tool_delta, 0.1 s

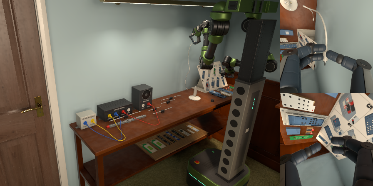R 870 616 2067, 1 72 69, -89 -30 33, 20, tips 0 -19 130, 12 18 131, -12 18 130. L 518 298 2096, -10 91 41, -65 -37 66, 1, tips 0 8 126, 12 -9 130, -12 -12 131. Base. Camera 820, 1 37 93, 100 -2 0

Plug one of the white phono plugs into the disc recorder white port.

R500500500500500500499t500500500i500500500m500500500 L480521444498491499499t500480483i500520486m500522485 B500500500
